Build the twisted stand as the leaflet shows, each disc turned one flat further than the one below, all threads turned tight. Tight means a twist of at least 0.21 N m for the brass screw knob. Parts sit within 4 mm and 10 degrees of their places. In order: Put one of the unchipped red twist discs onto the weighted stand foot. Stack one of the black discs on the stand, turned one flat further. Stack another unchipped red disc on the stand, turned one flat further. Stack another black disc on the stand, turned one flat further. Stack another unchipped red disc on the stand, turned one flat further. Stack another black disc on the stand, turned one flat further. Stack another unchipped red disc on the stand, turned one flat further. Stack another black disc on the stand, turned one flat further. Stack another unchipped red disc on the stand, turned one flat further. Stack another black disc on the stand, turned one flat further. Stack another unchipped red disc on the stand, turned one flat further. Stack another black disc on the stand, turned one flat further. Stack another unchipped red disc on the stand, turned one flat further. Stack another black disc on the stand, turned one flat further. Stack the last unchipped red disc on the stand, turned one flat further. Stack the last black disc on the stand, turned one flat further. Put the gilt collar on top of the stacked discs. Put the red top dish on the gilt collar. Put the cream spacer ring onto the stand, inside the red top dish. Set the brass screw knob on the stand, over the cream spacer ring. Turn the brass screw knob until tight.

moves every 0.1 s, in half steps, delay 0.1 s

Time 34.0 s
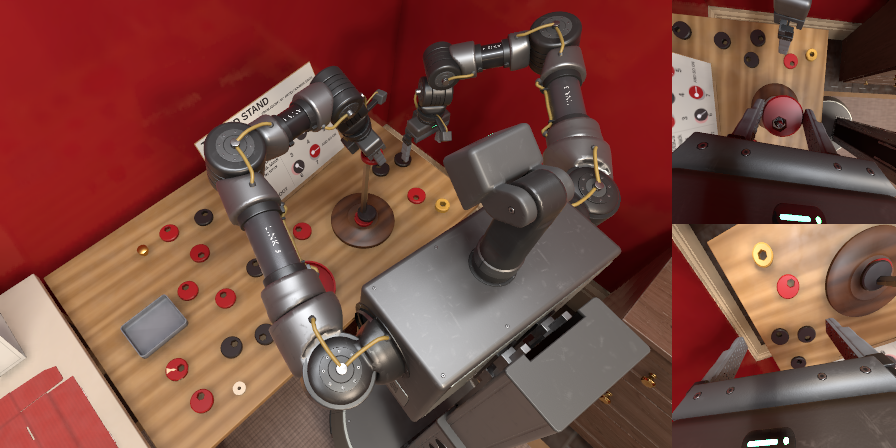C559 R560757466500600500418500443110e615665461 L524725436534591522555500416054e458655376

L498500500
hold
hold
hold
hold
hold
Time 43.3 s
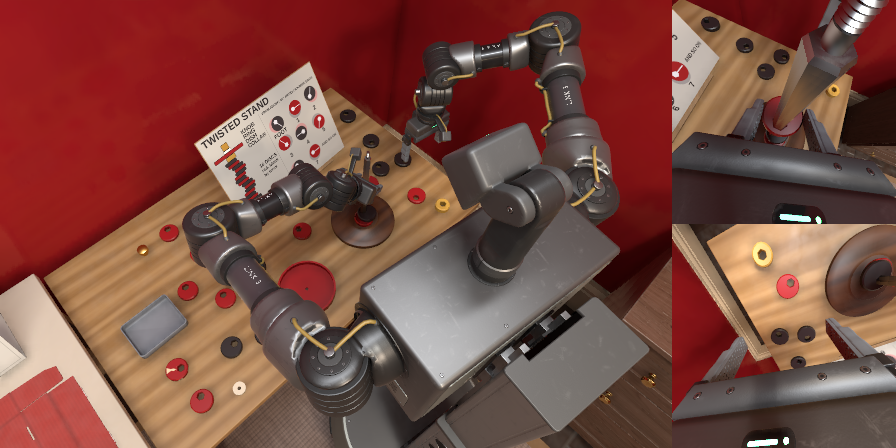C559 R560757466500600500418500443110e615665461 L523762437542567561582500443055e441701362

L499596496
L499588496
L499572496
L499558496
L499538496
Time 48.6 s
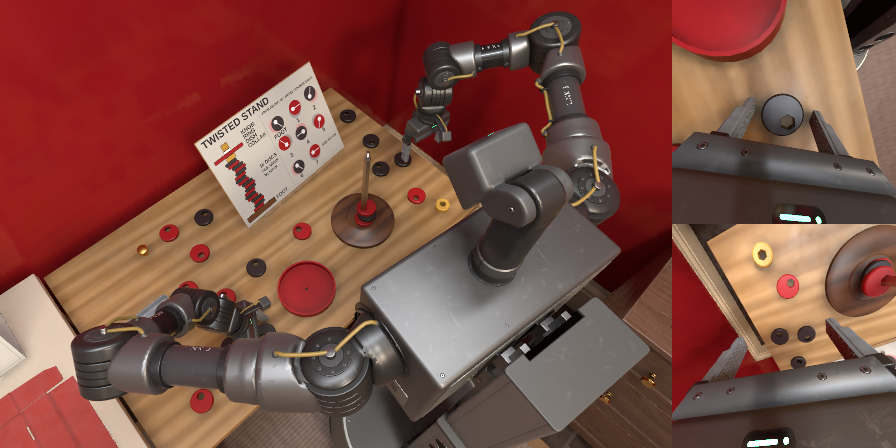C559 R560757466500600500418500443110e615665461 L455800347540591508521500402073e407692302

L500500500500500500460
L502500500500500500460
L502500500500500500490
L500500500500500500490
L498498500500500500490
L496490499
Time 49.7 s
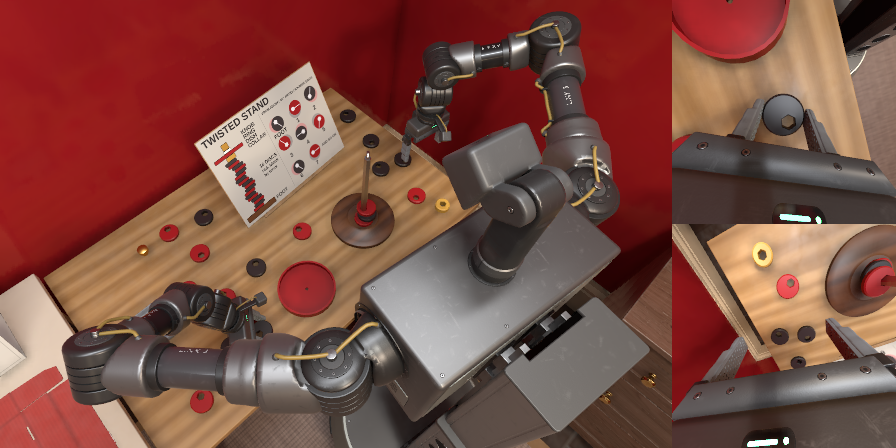C559 R560757466500600500418500443110e615665461 L453791348540591509522500402054e406685300

L540414568500486500500
L550414579500484500500e505454562
L555418582500482500500e509456574
L559418583500480498500
L559420583500480498500
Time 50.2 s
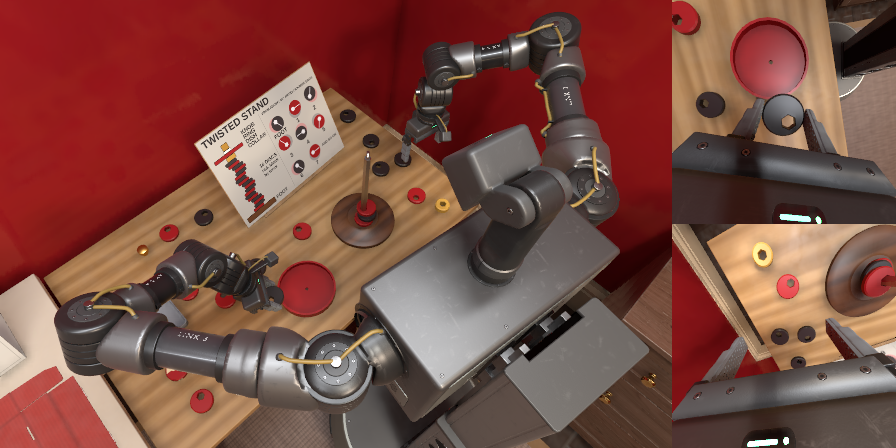C559 R560757466500600500418500443110e615665461 L465769367538592514535500406054e408674314

L559422581500478500500
L559418581500478500500
L559418581500478500500
L559416581500476500500e539438574
L558416579502476500500e547432571
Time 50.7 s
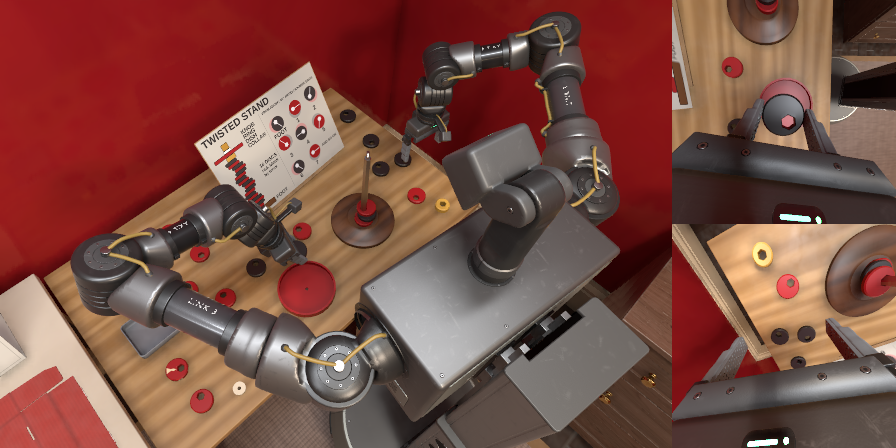C559 R560757466500600500418500443110e615665461 L480749388534592521552500415054e416661334

L558412577502476500500
L558414575500476500500
L558416577500478500500
L560422579500478500500
L567430582502478500500
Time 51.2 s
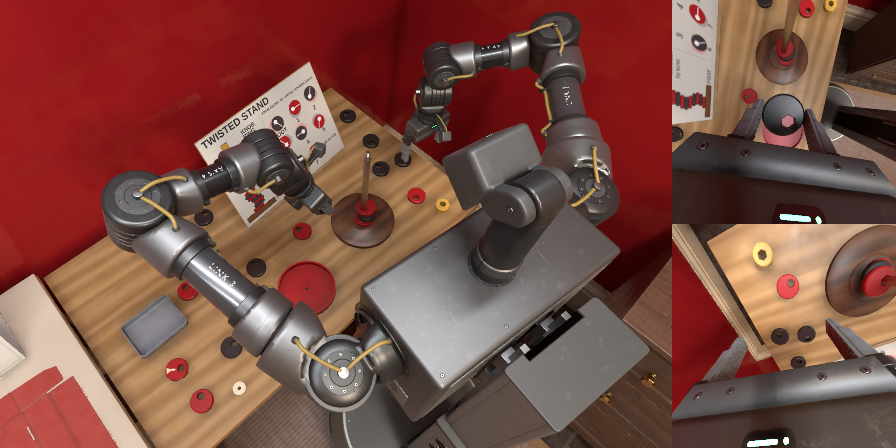C559 R560757466500600500418500443110e615665461 L494727408529591528569500428054e431645351

L572440587502480500500
L576454588502482500500
L578466588500482500500e599474566
L570482579502484500500
L558496565502488500500
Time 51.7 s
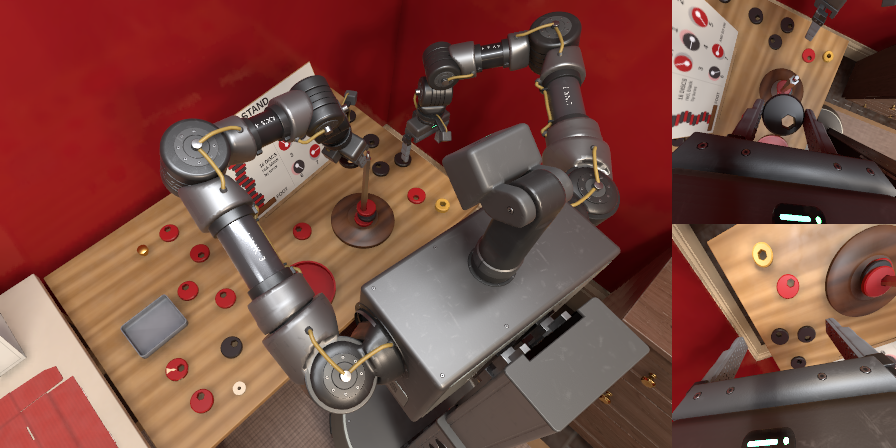C559 R560757466500600500418500443110e615665461 L513714430524592532580500441054e454638368

L535510541
L515518518
L503522506
L498518500
L498510500
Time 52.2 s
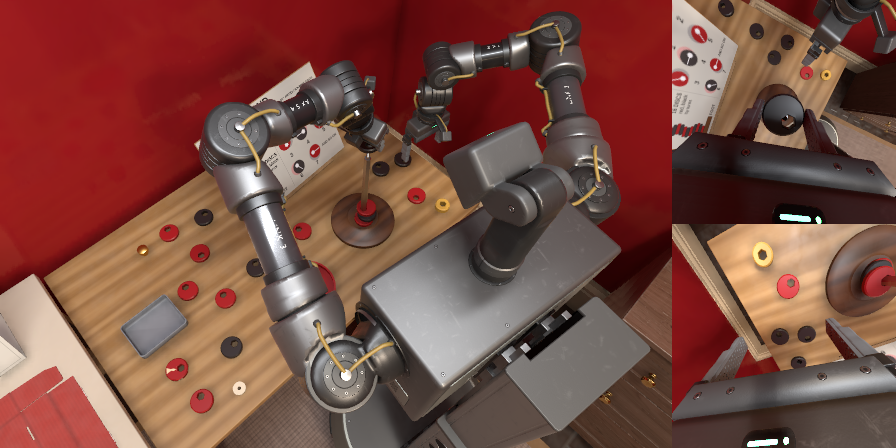C559 R560757466500600500418500443110e615665461 L520718438523591534583500444054e460641373

L500504500500498500500
hold
hold
hold
L500502498
L500506498500502500500
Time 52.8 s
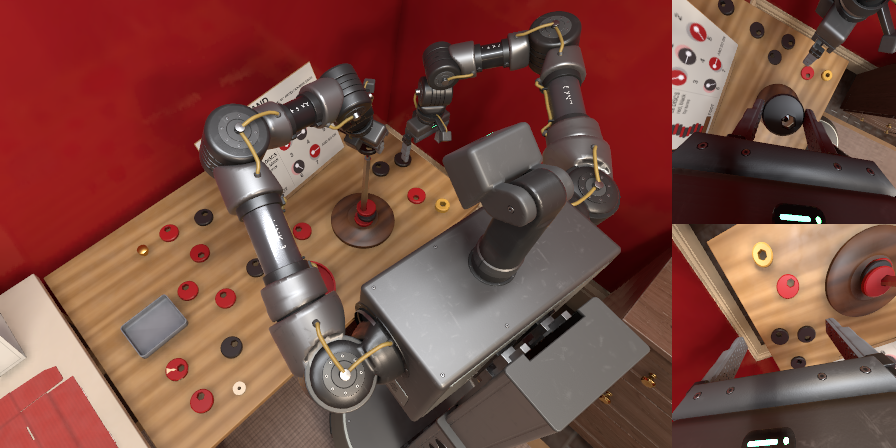C559 R560757466500600500418500443110e615665461 L520719438523591534583500445054e460642373

L498510500
L498512500
L498512500
L500512498
L500512498500502500500
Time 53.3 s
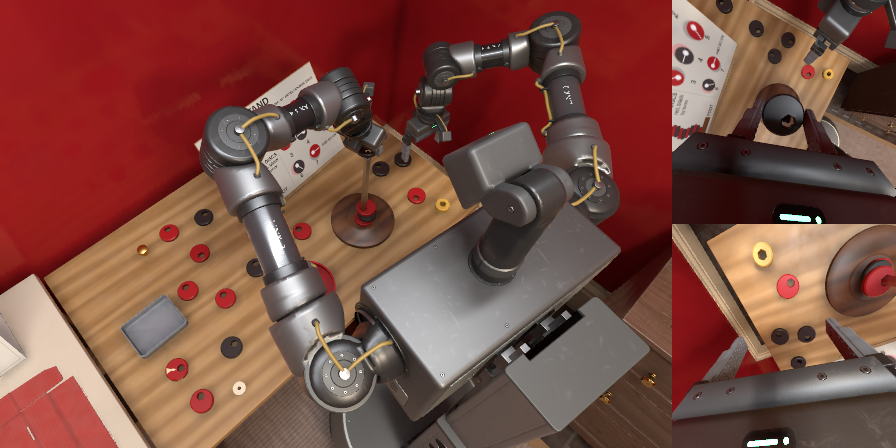C559 R560757466500600500418500443110e615665461 L520722438523591534583500444054e460644373

L500512498
L500510500
L500510500
L500510500
L500508500
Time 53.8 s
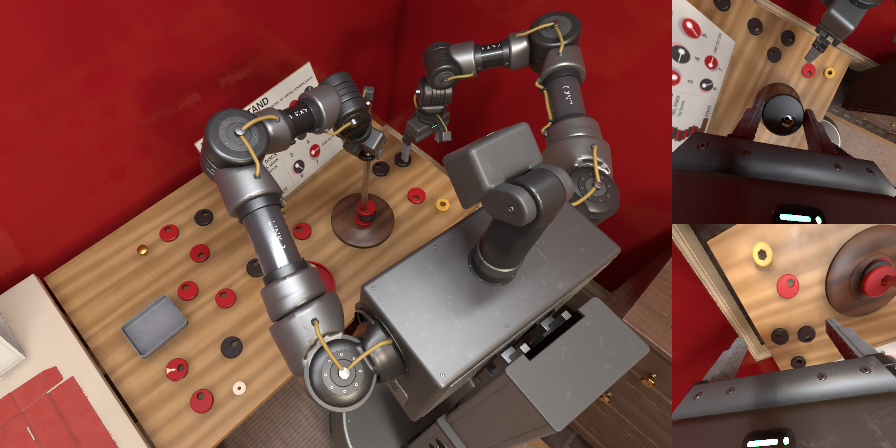C559 R560757466500600500418500443110e615665461 L520724438523591534582500443054e459646374

L500506500
L500506500
L500506498
L500506498
L500506500
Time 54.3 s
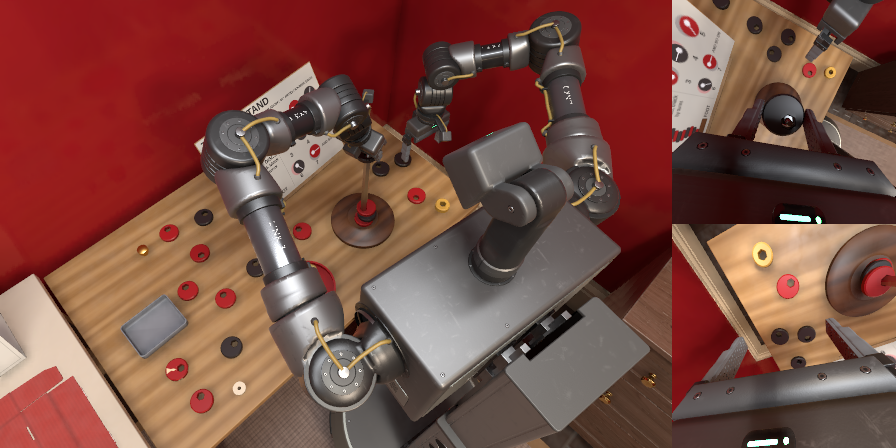C559 R560757466500600500418500443110e615665461 L520726438523591534582500443054e459647374

L500510500
L500512498
L500508498
hold
hold
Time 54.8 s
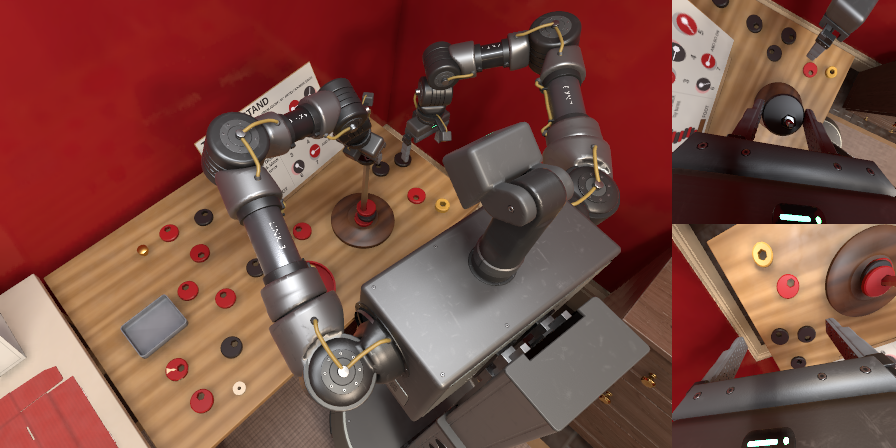C559 R560757466500600500418500443110e615665461 L520728438524591534582500443054e459648374

L500502498500500500509
L500510498
L500522498
L500538498502500500500
L500546498506500497500
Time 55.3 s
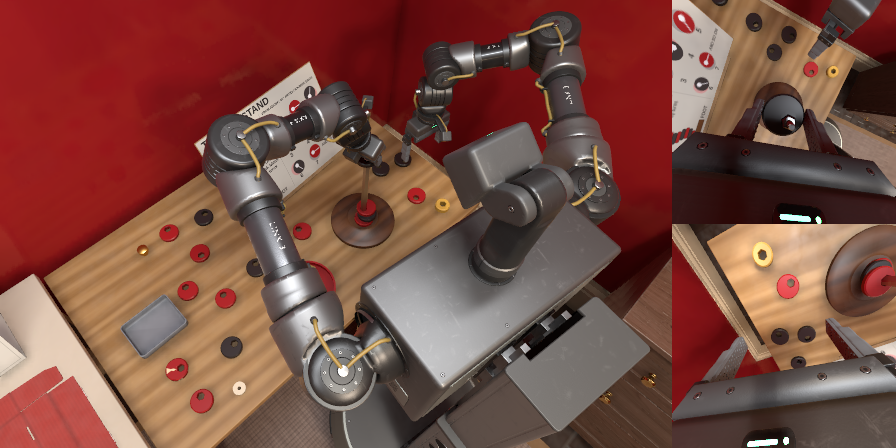C559 R560757466500600500418500443110e615665461 L520732438524591534582500443055e459651375

L500540498513500492500
L500526498520500484500
L500526498523500482500
L500534498523500482500
L498550498524500484500e451578474
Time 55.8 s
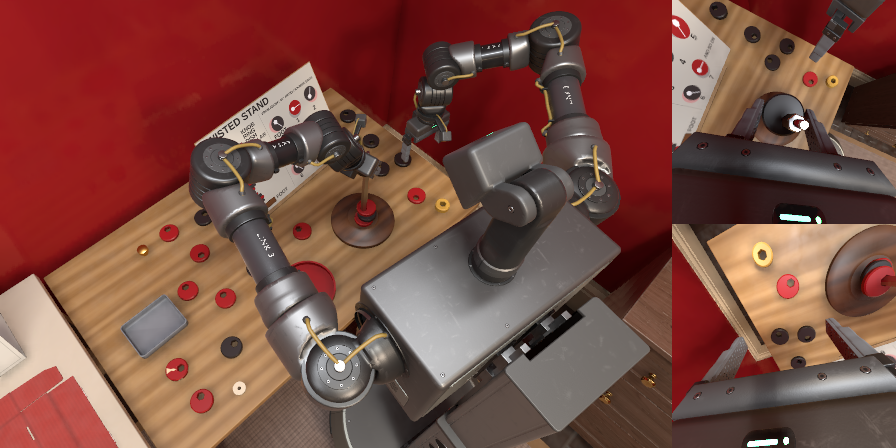C559 R560757466500600500418500443110e615665461 L520741438533581549583500444055e448665371

L498562498524500484500e454588471
L497572496522500486500
L497574496518500489500
L497586496511502492500
L500594498
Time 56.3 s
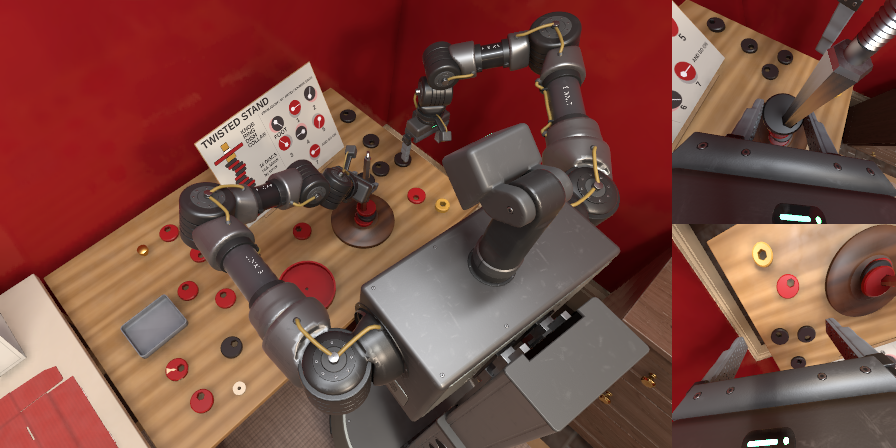C559 R560757466500600500418500443110e615665461 L520760438542567561582500443055e440689365

L500592498
L498582498
L498566498
L498554498e514532498
L498536498
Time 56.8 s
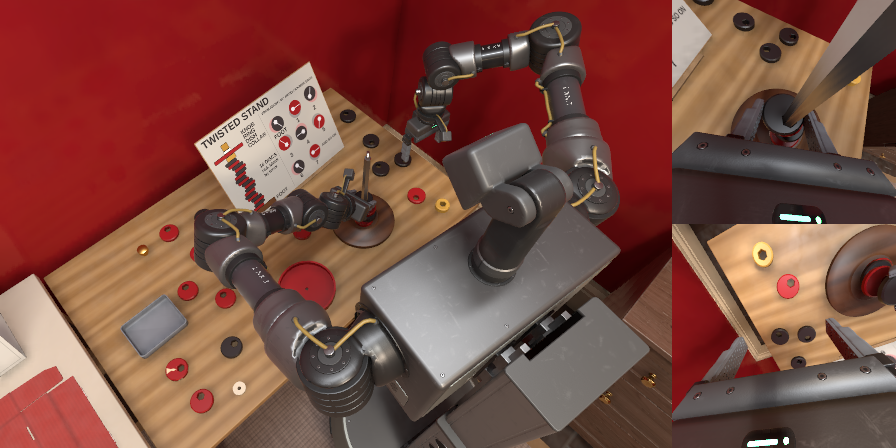C559 R560757466500600500418500443110e615665461 L520779438543567561582500443055e444703363

L498522498500500502521
hold
hold
L500500498
hold
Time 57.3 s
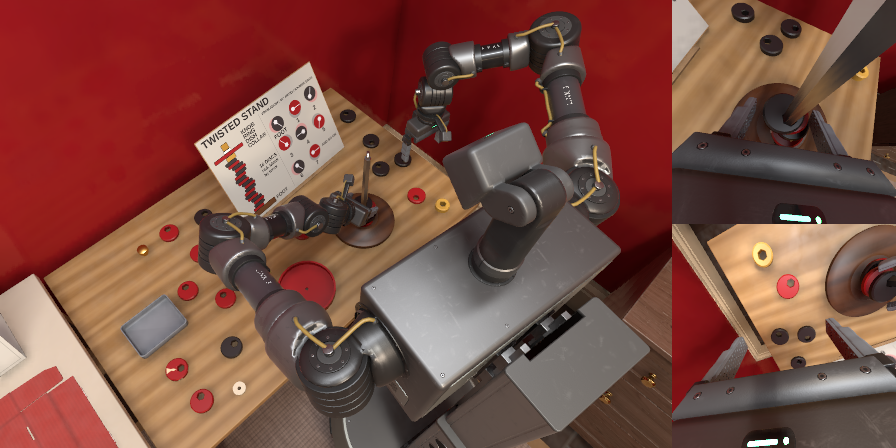C559 R560757466500600500418500443110e615665461 L519782438542567561582500443076e444705363

hold
hold
hold
L495492493
L487484484500498500500
L472476468498494500500
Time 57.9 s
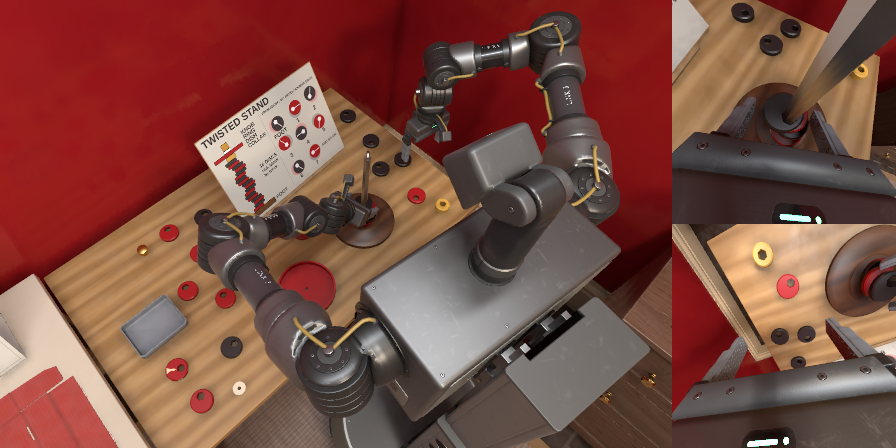C559 R560757466500600500418500443110e615665461 L518781436542567561582500443076e443704362

L459472450496490501500
L435476430492480503500
L419482417491470506500
L407488410489462506500e441474443
L405494407487458504500e448472446
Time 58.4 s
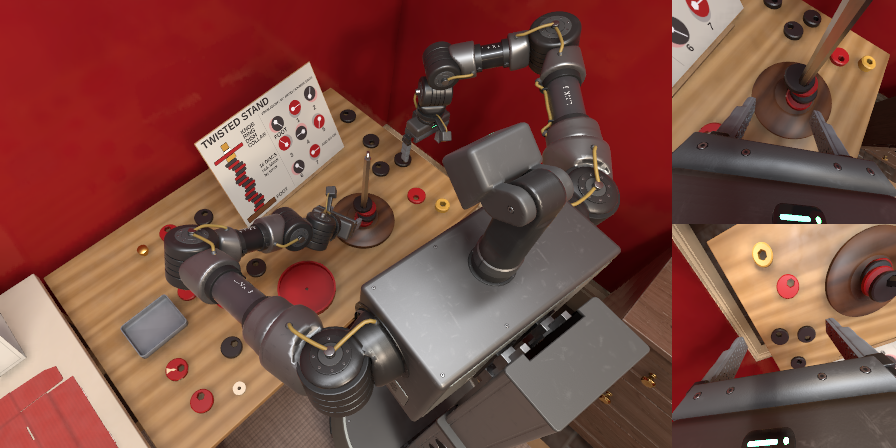C559 R560757466500600500418500443110e615665461 L502775418527572564592500461076e428698350

L405498407485452505500
L404500405485450505500
L405502407486446502500
L403504407486444500500e483464483
L404506405486440500500e496454511
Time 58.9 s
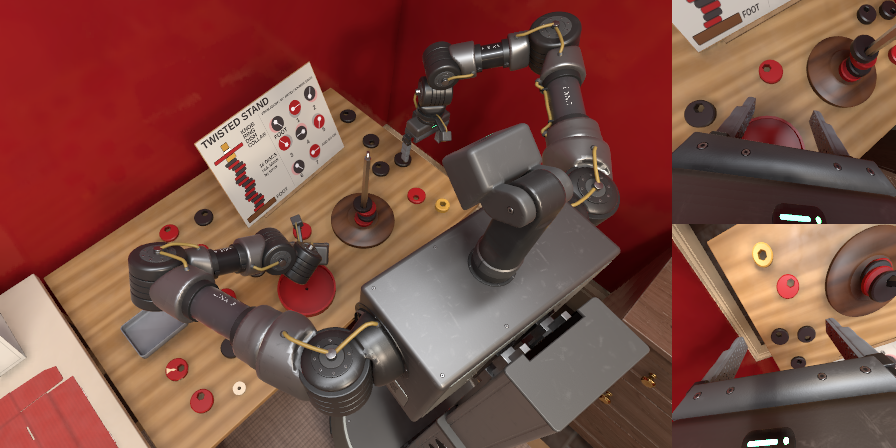C559 R560757466500600500418500443110e615665461 L477775394497580560600499505076e419691339

L404508405487438498500e508450525
L406510405489436498500e513468530
L406514403489436498500
L408516400489434498500
L410518400489434496500
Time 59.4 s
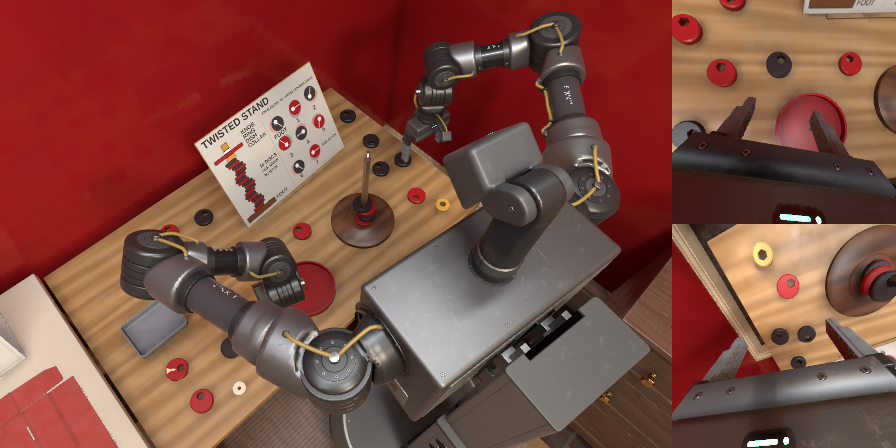C559 R560757466500600500418500443110e615665461 L455777369472586543583499556076e420683343

L416520399491434495500
L418520392493432495500
L424516387493432497500e478496465
L429510384495434497500e470490442
L433504384495438495500e459484414
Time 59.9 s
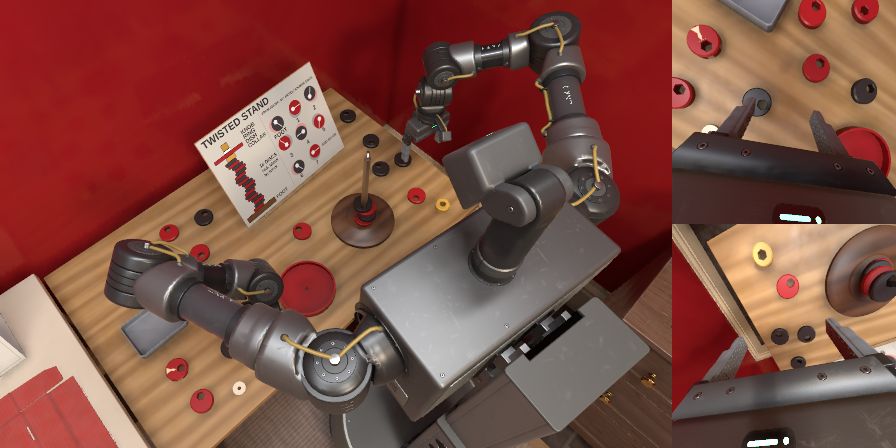C559 R560757466500600500418500443110e615665461 L435781342458589518538499592076e415681333

L437500383497438494500e452488374
L439498381499442494500e454492338
L441496382499446496500e469496319
L449506393499454496500e487508322
L459508416500464498500e502514349
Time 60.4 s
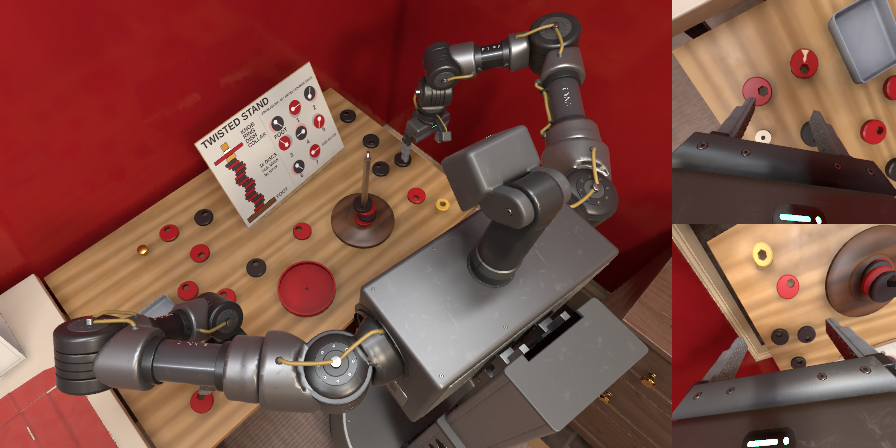C559 R560757466500600500418500443110e615665461 L420781313459591496490500600076e405680293

L474518446500478498500e509520397
L485520474500488500500e507520448
L494520491e505518481
L500516498e503516493
L500508500e504510497
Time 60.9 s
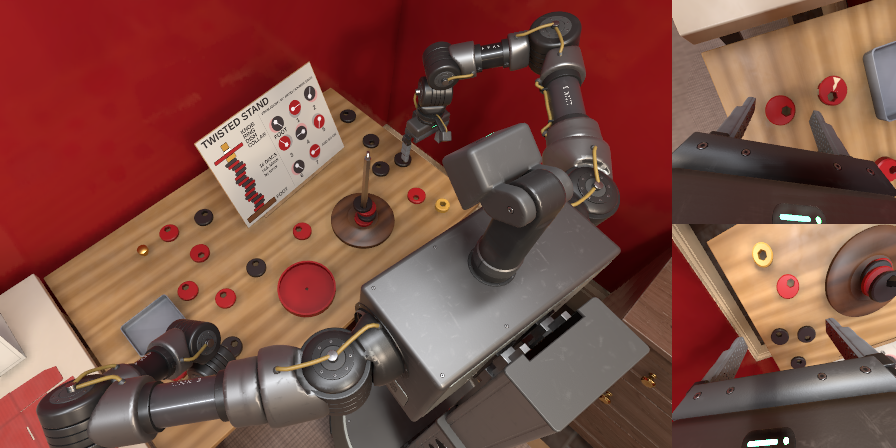C559 R560757466500600500418500443110e615665461 L417786305460591491479500598076e407685278

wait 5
L500500502
hold
hold
hold
L500508500
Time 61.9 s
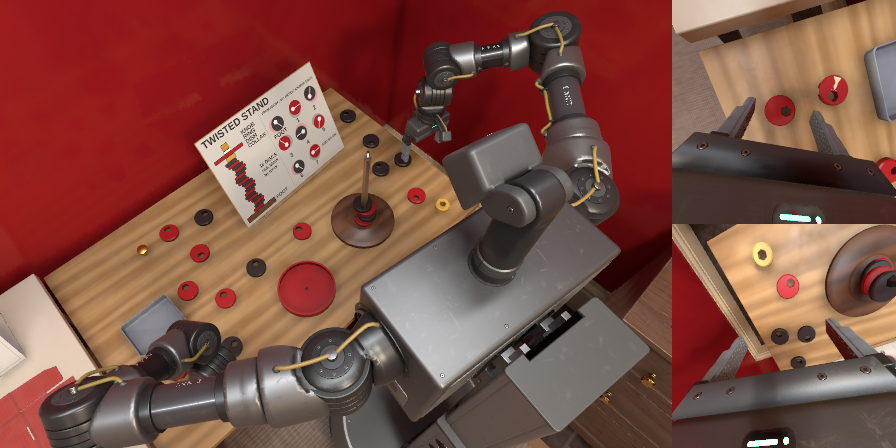C559 R560757466500600500418500443110e615665461 L417786305460591492479500598076e407685278

L500520498
L502536498500502500500
L502548498e509536492
L500548500
L500542500
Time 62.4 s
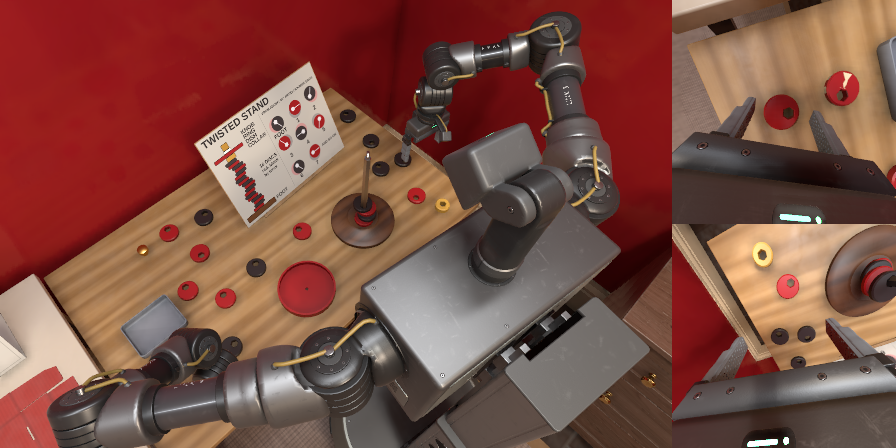C559 R560757466500600500418500443110e615665461 L417795305460591492480500598076e408691278

L500530502
L502520500
hold
hold
L500500500
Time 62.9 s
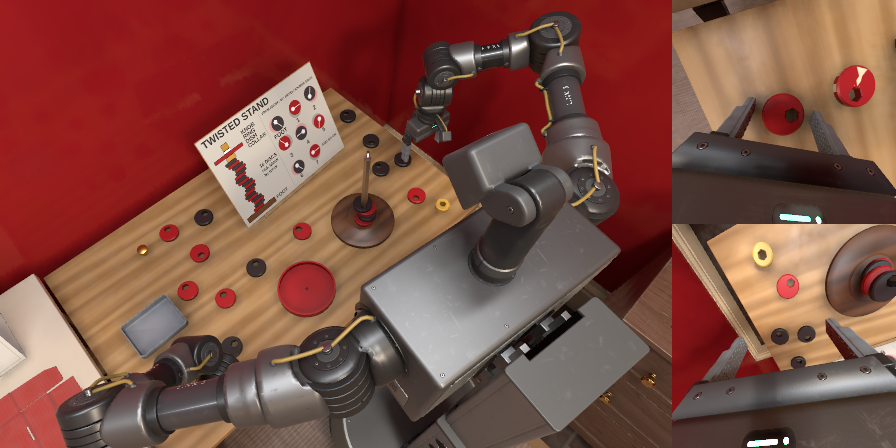C559 R560757466500600500418500443110e615665461 L417800305460591492480500598076e409694278

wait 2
L500500500500500500460
L500500500500500500460
L500500500500500500460
L500500500500500500460
L500500500500500500490
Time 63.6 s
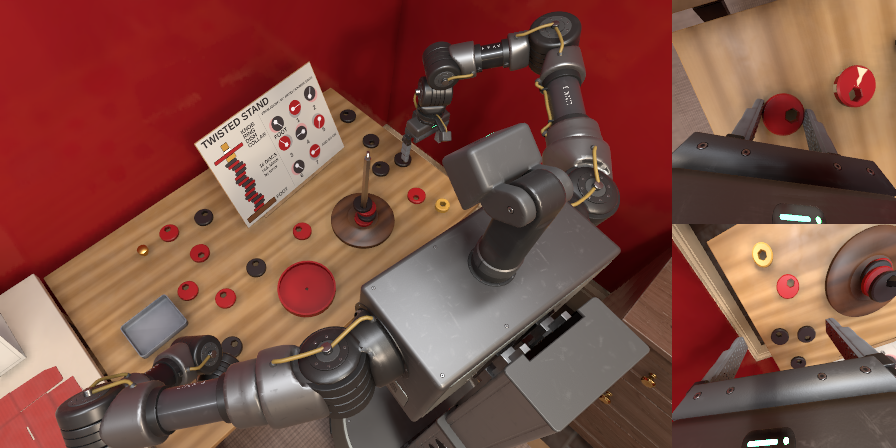C559 R560757466500600500418500443110e615665461 L417800305460591492480500598054e409694278

L500500500500500500490
L502494502500500500490
L507484503
L514472508500502500500
L519458517500504500500
L527448540500512500500
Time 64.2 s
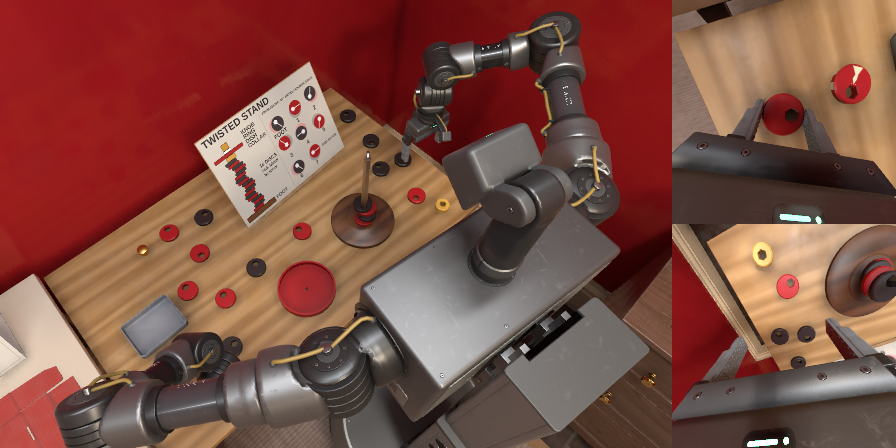C559 R560757466500600500418500443110e615665461 L419796306460592492481500598054e408692280

L533442571500524500500e493484601
L537442597498534502500e493470645
L535444612498540502500e504452664
L537448618498542500500e519436659
L538452615498544500500e525440634
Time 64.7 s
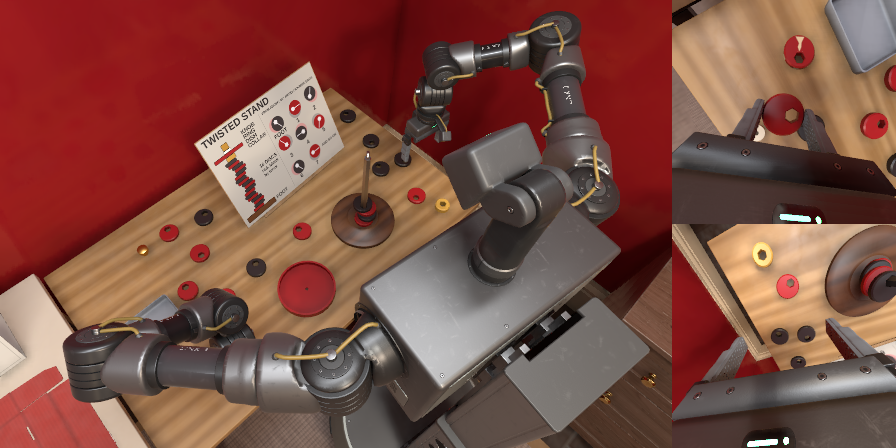C559 R560757466500600500418500443110e615665461 L427782328459591503507500600054e408683313

L540452617500548500500e528448601
L544452614500550500500
L546450612500552500500e525452565
L552448611502552500500e529442562
L557446608502552500500e529442552
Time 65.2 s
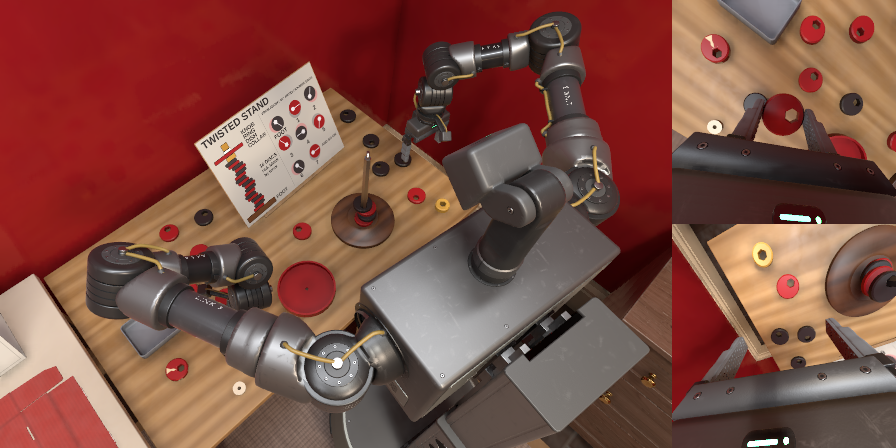C559 R560757466500600500418500443110e615665461 L438769357464591519548501588054e415669335

L562444603500552498500e528450542
L567442596500554498500e528454536
L573438591500554500500
L577438584502552500500
L583434579502552498500
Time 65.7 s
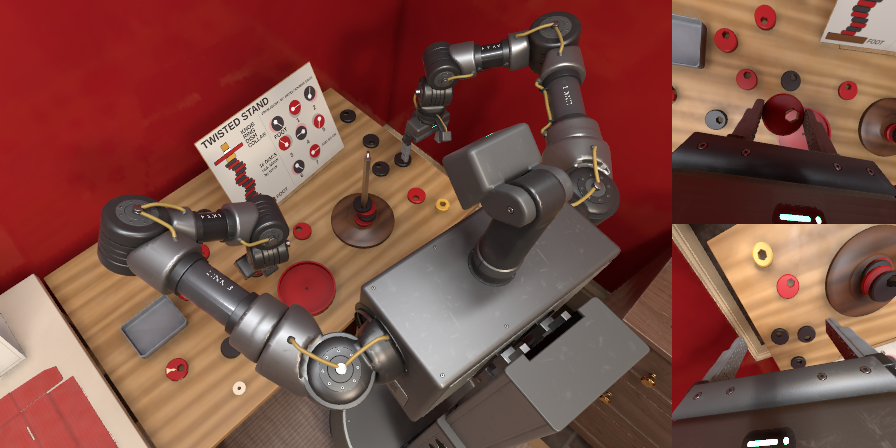C559 R560757466500600500418500443110e615665461 L455754382477591533583501556054e423657345

L586434574500552498500
L588434572500550500500e536452530
L587436570500548500500e540454532
L590434572502546500500
L590434572502546498500
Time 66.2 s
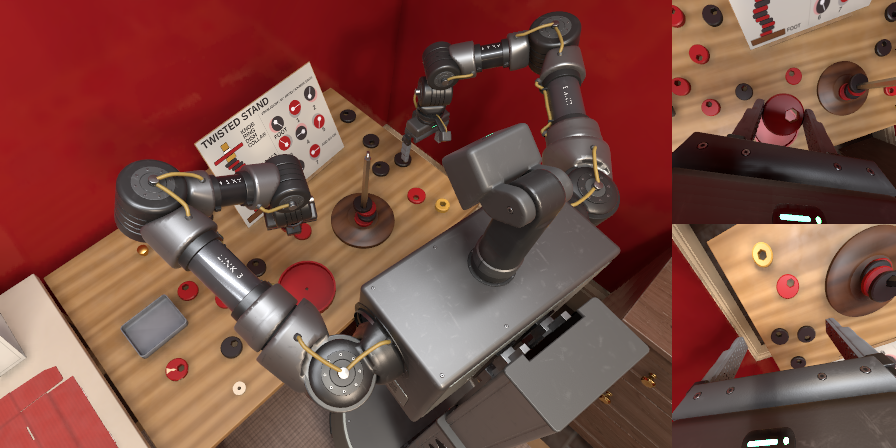C559 R560757466500600500418500443110e615665461 L477737401494592540599501515054e433646353

L590436572500544500500
L588438572500540500500
L590440574500538500500e557470537
L588444576502536498500e563474538
L591446578502534500500e570478541
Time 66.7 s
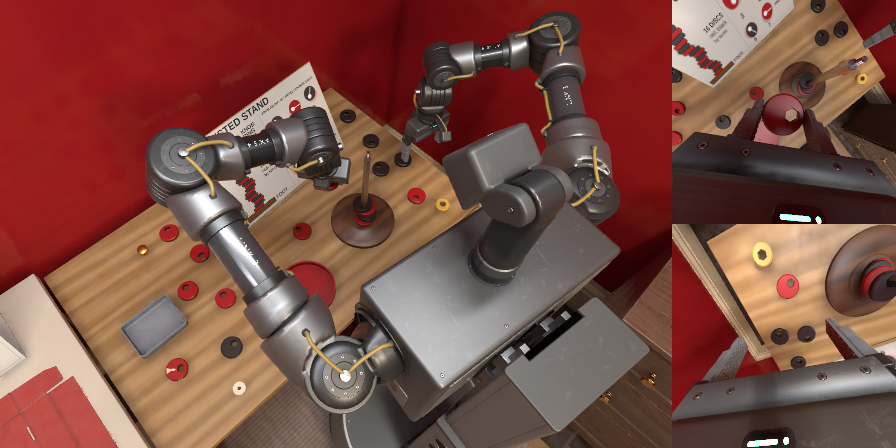C559 R560757466500600500418500443110e615665461 L500721420509592539597500478054e447638363

L581458569502528500500e570484539
L567476557500520500500
L544498541500512500500
L524512522502508500500
L510520508
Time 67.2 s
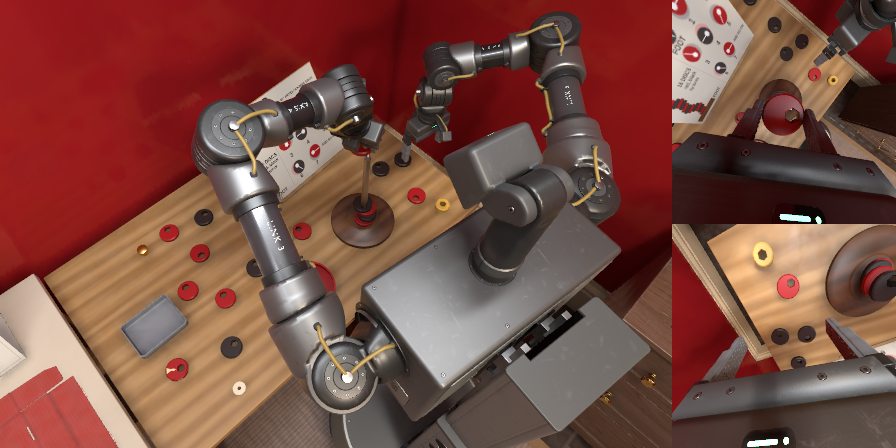C559 R560757466500600500418500443110e615665461 L517715435516592537591500459054e460637371

L502518502
L500512500
hold
L500502500
hold
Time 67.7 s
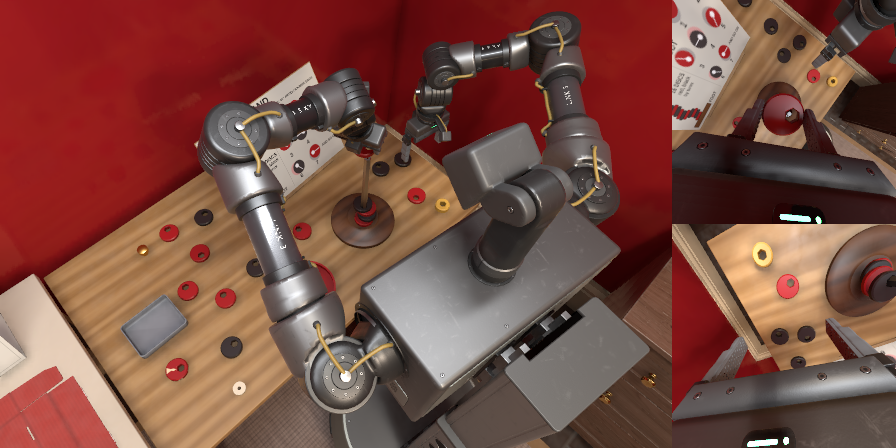C559 R560757466500600500418500443110e615665461 L518718436517591537591500458054e460639372

hold
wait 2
L500502498
L500506498
L500510500
L500512500
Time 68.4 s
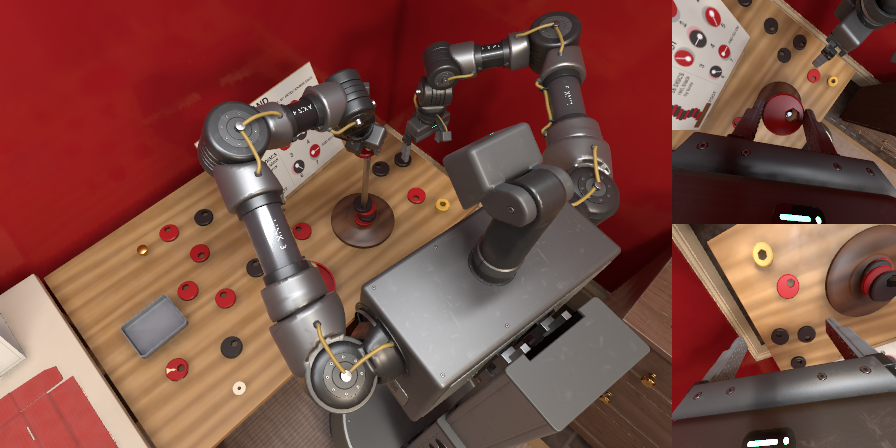C559 R560757466500600500418500443110e615665461 L518719436517591537591500458054e460640372

L500512500500502500500
L500512498
L498512498
L498512498
L500512500
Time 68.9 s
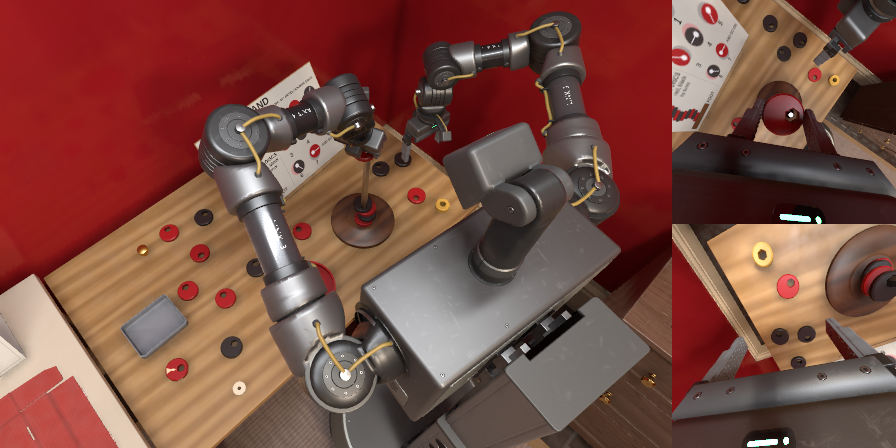C559 R560757466500600500418500443110e615665461 L517723436517591537590500457054e460642373

L500512500
L500510500
L500506500
L500504500
L500504500
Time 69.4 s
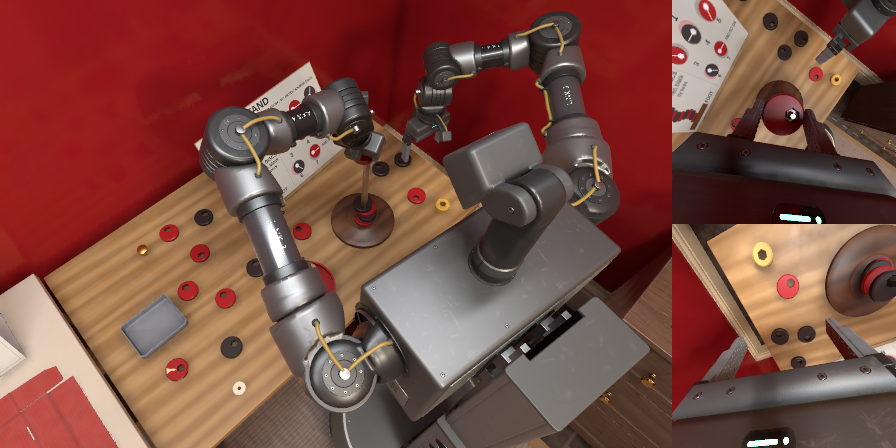C559 R560757466500600500418500443110e615665461 L517725436517591537590500457054e460644373

L500506500
L500506498
L500508498
L500510498
L500510498
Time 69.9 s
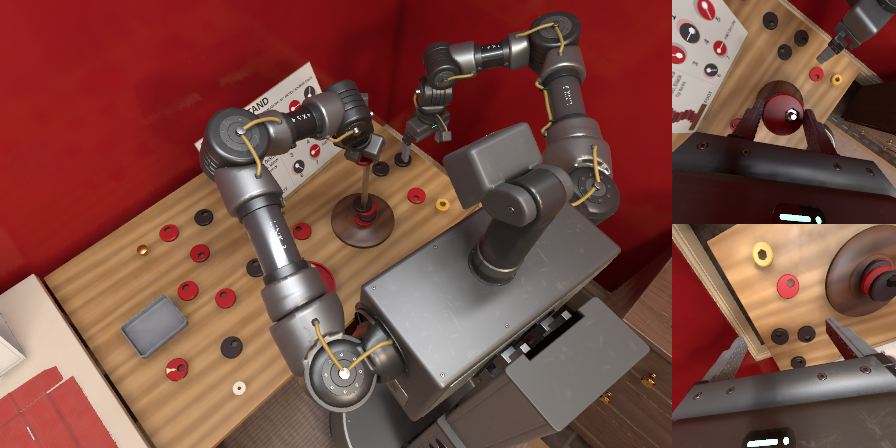C559 R560757466500600500418500443110e615665461 L517727436517591537591500458054e459645374

L500508498
hold
hold
hold
L500510498498500500509
L500522498
